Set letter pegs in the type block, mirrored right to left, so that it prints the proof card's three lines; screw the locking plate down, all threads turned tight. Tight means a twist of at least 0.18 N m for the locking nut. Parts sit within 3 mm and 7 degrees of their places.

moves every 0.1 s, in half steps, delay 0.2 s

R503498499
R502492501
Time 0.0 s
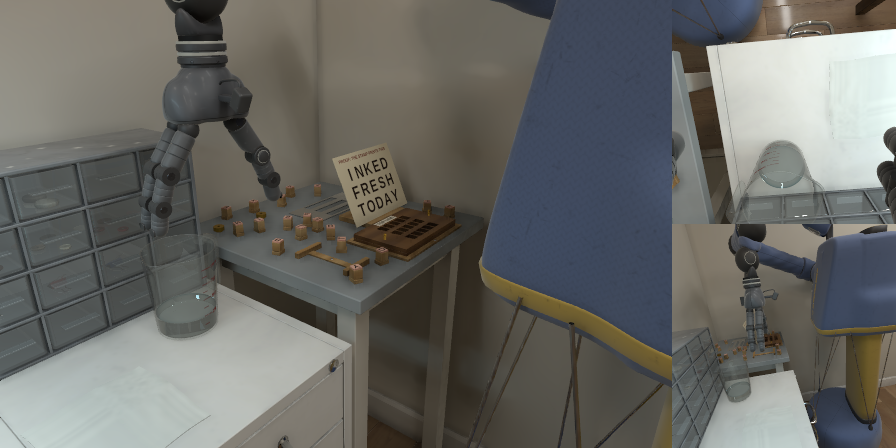C521 R458555408500600500427500432153t500408677i515590678m485590678e513454500

R502480501e501486503
R501466498e499470502
R501452498e499456502
R503444499e502452501
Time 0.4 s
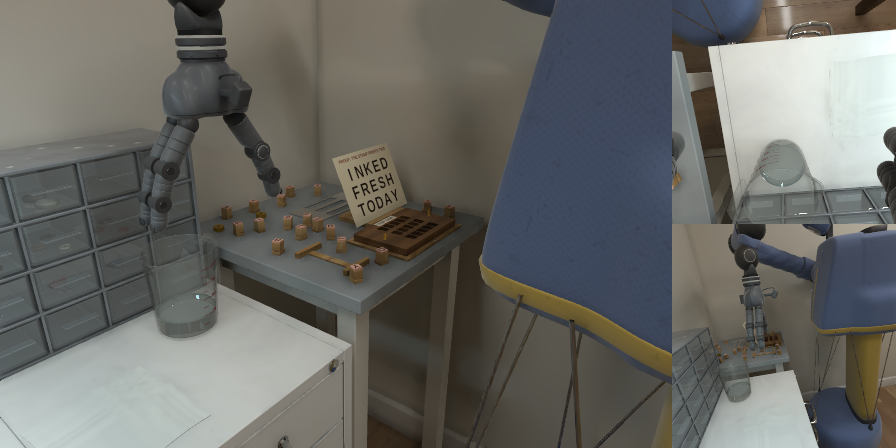C521 R458553409500600500427500432153t500408677i515590678m485590678e513453500

R503448499e502456504
R503454499e501460503
R503456499e501460503
R501458498e501462503
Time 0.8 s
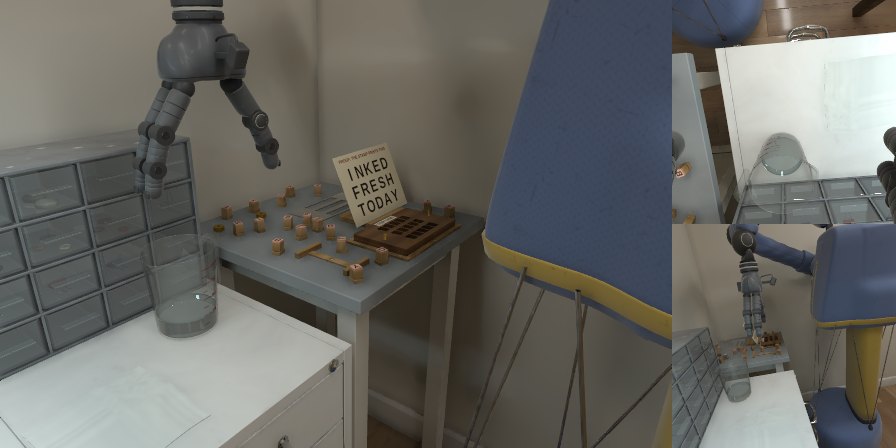C521 R458542409500600500427500432153t500408677i515590678m485590678e513443500

R501460498e499464502
R503462499e498464503
R503472499e498470503
R503486499e498486503
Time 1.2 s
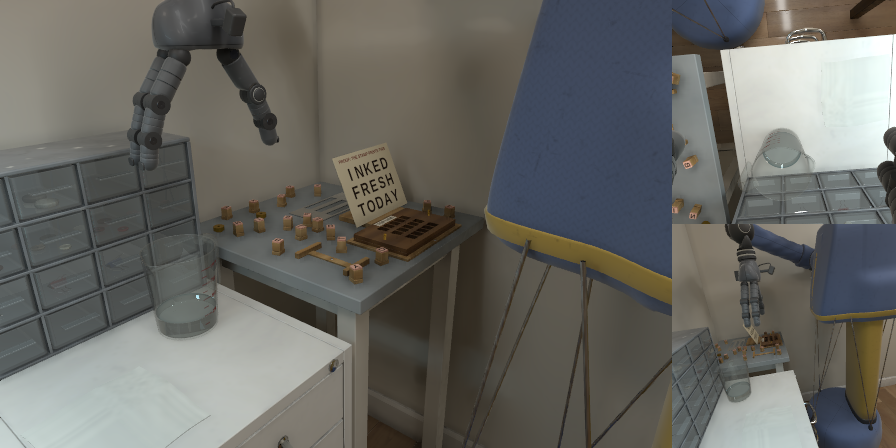C521 R457533409500600500427500432153t500408677i515590678m485590678e513434500

hold
hold
hold
hold
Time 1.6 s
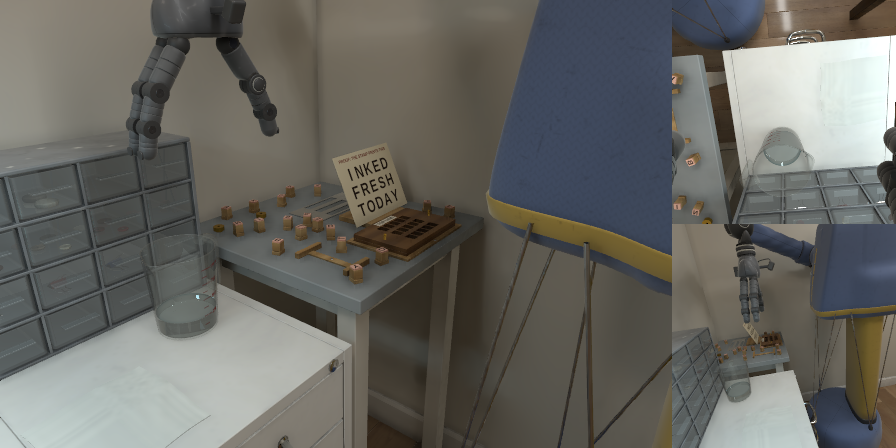C521 R458531409500600500427500432153t500408677i515590678m485590678e513430500

E502500
E516497
E544492
E578485
E610479
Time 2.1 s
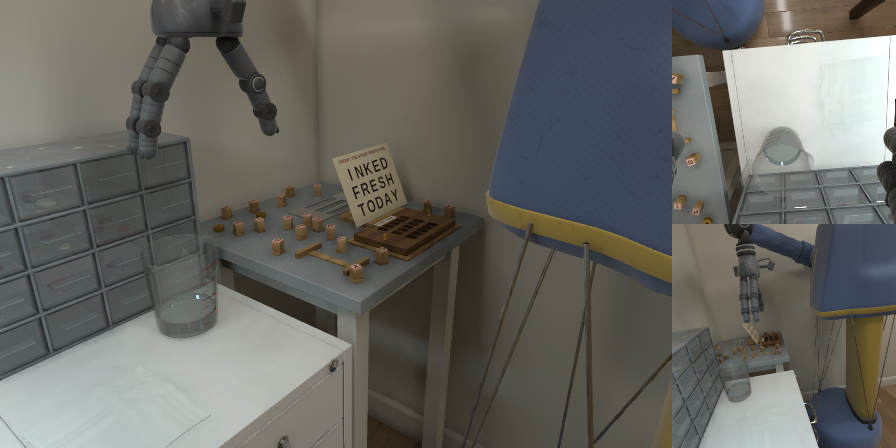C521 R458531409500600500427500432153t500408677i515590678m485590678e513430500

E633475
E643473
E641474
E624477
